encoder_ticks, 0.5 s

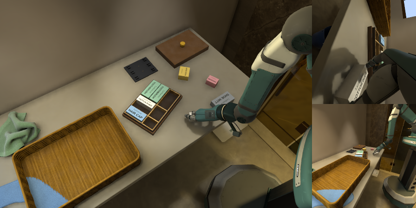R joints 5 47 136 -52 -48, 500 -50 855, 29 -47 -83, 85 53 0, 72, tips 15 -13 123, 15 105 123, 6 43 74. Torso joints 706. Base. Camera 433 478 1704, 26 -48 -84, -88 -48 0
2100,2585,3599,1457,1500,72,15,-13,123,15,105,123,6,43,74,706,0,0,2048

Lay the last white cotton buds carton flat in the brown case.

2100,2590,3597,1454,1500,57,15,-3,125,15,94,125,6,43,74,706,0,0,2048
